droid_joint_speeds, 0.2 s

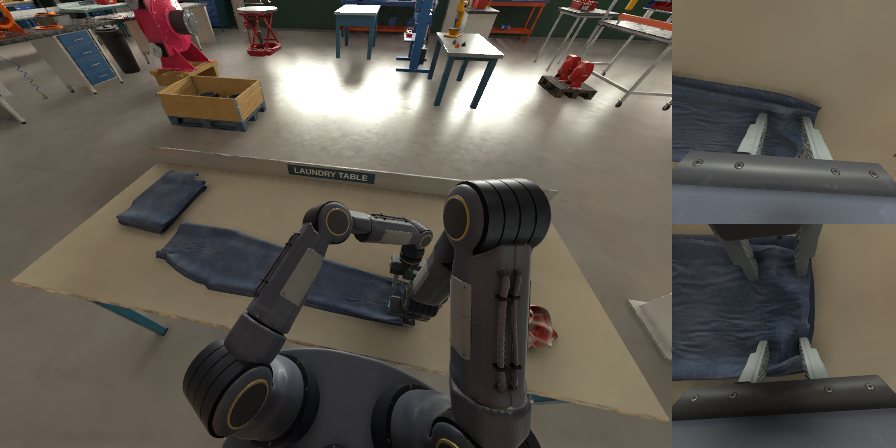R joints -33 51 -26 134 16 -8 -2, 347 -142 839, 20 0 -98, 0 -100 0, 38. L joints -21 84 27 58 -36 72 54, 441 -142 839, -31 0 -95, -1 -100 1, 41. Torso joints 570. Base. Head 11 49. Camera 49 15 1582, 65 13 -75, 20 -98 0

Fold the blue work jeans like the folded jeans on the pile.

[0.00, 0.00, 0.00, 0.00, 0.00, 0.00, 0.00, 0.67, 0.01, 0.00, 0.00, 0.00, 0.00, -0.01, -0.01, 0.69, 0.000, 0.000, 0.000, 0.00, 0.00, 0.00]
